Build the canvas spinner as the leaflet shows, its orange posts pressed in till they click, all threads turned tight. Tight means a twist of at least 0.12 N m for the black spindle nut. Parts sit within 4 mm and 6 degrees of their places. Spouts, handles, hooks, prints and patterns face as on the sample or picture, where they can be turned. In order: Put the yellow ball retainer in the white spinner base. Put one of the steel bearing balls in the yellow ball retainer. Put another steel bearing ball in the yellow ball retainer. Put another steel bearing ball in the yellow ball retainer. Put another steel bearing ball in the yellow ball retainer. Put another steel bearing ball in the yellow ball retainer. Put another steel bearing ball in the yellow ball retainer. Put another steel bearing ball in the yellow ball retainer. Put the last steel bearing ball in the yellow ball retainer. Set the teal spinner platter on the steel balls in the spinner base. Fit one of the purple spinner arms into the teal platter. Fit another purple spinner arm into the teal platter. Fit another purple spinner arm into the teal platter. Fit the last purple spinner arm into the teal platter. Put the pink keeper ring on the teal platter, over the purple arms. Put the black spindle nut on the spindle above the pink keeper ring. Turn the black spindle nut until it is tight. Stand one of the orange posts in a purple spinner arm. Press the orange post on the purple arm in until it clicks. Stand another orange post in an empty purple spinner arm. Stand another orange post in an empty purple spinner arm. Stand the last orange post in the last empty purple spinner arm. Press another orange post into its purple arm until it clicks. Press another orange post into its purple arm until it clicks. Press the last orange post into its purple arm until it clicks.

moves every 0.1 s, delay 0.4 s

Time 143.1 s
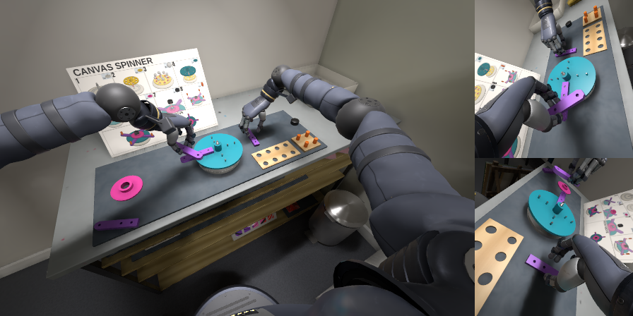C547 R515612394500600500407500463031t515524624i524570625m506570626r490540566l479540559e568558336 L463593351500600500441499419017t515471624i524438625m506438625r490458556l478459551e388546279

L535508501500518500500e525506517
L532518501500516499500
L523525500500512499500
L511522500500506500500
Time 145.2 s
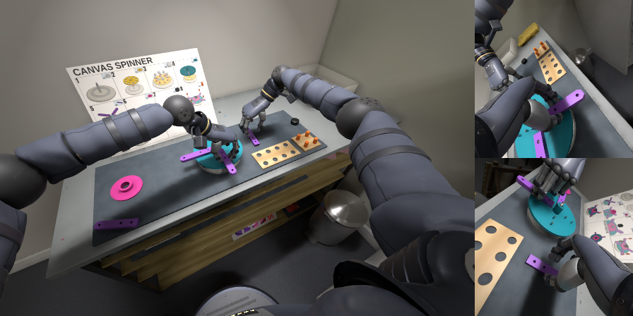C547 R515612394500600500407500463031t515524624i524570625m506570626r490540566l479540559e568558336 L490606352500600500409500458017t515471624i524438625m506438625r490458556l478459551e407557292

R498510499 Lt500486497m500507498r500499499l500499499
R498512500
R499511500 L499500500
R500510499
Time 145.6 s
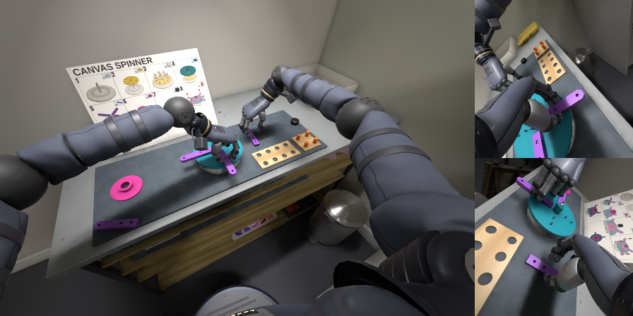C547 R515612394500600500407500463031t515524624i524570625m506570626r490540566l479540559e568558336 L490607352500600500409500458017t515471624i524438625m506438625r490458556l478459551e407558292

R500508500
R500505500 L500500500
hold
hold
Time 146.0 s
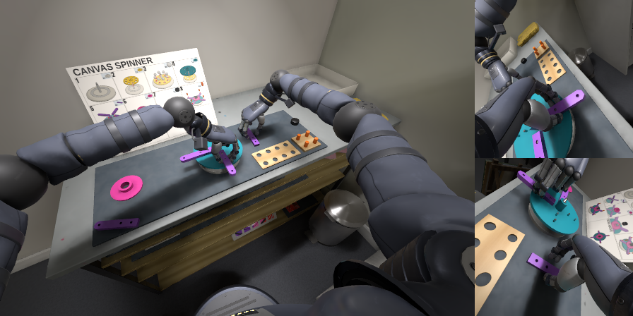C547 R514617394500600500407500463031t515524624i524570625m506570626r490540566l479540559e567561336 L490607352500600500409500458017t515471625i524438625m507438626r490457556l478458550e407558292

Rt500504500i500496500m500496500 Lt500490497i499505499m499506498
Ri500495500m500495500 Lt500496499i500502499m500502499
Rt500504500i500495500m500495500 Lt500501500i500499500m500499500
Rt500504500i500495500m500494500 Lt500502500i500498500m500498500
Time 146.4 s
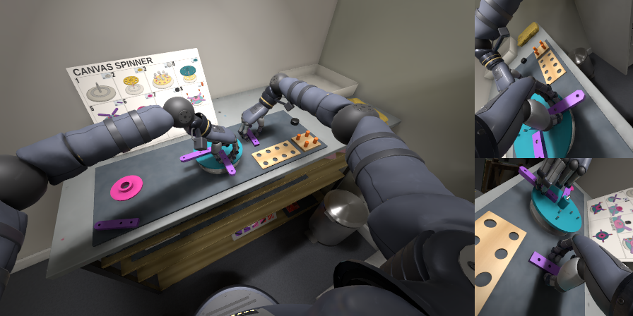C547 R514619394500600500407500463031t515524624i524570625m506570625r490540566l479540559e567561336 L490607352500600500409500458017t515471625i524438625m507438626r490457556l478458550e407558292

Rt500504500i500495500m500494500 Lt500503500i500496500m500497500
Rt500504500i500494500m500494500 Lt500504500i500495500m500496500
R501501501t500500499i500498499m500498499 Lm500494500r500502504l500502503
Rt501506498i499497499m500496498r500500499 Lm500496499r500501503l501503504
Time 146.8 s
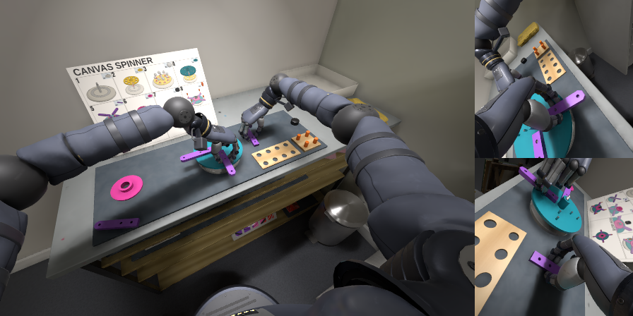C547 R514619394500600500407500463023t515528624i524566626m506566626r490540566l479540559e567561336 L490607352500600500409500458020t514472625i524437625m507437626r490457556l478458550e407558292

Rt501512496i499496498m500495497r500500497l500500497 Lt501500499r500502507l500502504
Rt502516496i499494498m500493497 Lt501500500r500501504l501502504
R500499500i499493498r500500497 L500499500l501501505
R500493500500502500500t501513497r500500497l501501498 L500492500500499500500r500500502
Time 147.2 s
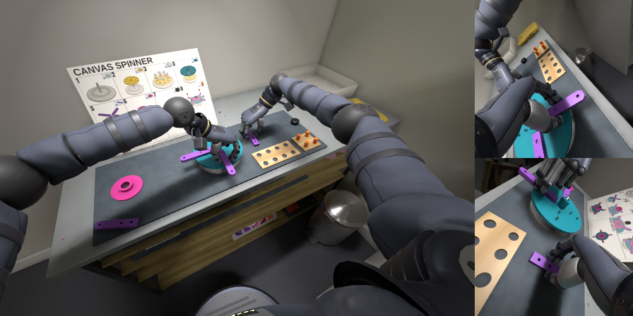C547 R514619394500600500407500463020t515528624i524563626m506563626r490540566l479540559e567561336 L490607352500600500409500458029t514476625i524432625m507432626r490458557l478459552e407558293

R500487500500504500500l501501498 L498484499500498500500i500498500m500499500r500500502
R500483500500509500500r500500497l501501498e515488497 L490481492500492500500r500500502
R499482499500515500500r500501497l500500498 L480484484500485500500r500500502
R499482498500518500500 L468491478501482500500r500500502e464483478
